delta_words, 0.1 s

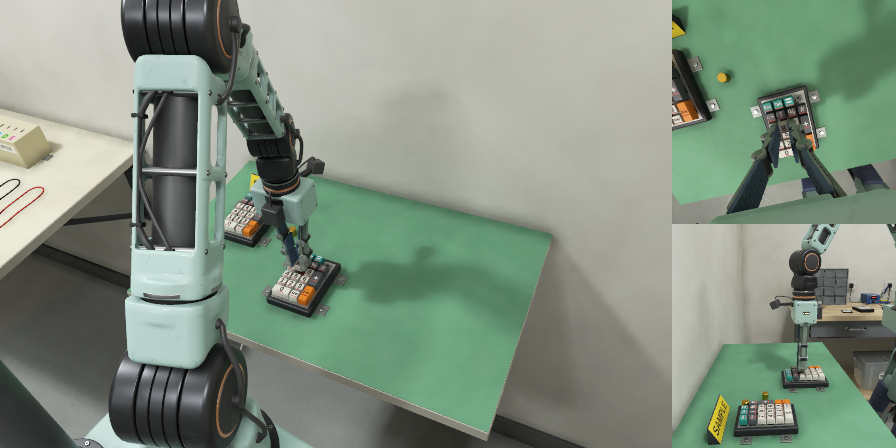R -150 777 739, 0 100 1, 89 0 -45, 16. Base. Camera 847, -7 69 73, 100 10 0

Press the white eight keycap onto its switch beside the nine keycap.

R right 1 near 1 tipaway 0 close 4 B500500500
